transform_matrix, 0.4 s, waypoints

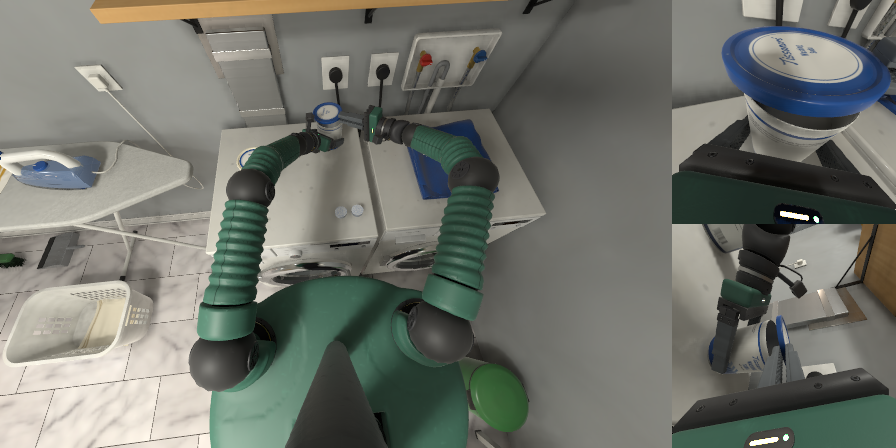R 767 -101 152, 57 81 -16, 9 13 99, 8. L 803 -57 30, 67 -48 -57, -58 -82 0, 95. Base. Camera 96 -8 736, 40 -4 -92, -10 -99 0
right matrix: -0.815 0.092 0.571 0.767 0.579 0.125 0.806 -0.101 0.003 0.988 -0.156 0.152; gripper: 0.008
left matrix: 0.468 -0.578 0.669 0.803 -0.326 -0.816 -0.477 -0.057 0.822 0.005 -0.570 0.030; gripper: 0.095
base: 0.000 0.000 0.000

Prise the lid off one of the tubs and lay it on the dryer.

right matrix: -0.815 0.100 0.570 0.768 0.579 0.141 0.803 -0.100 0.000 0.985 -0.172 0.164; gripper: 0.000
left matrix: 0.465 -0.577 0.672 0.803 -0.326 -0.817 -0.476 -0.057 0.823 0.002 -0.568 0.032; gripper: 0.086
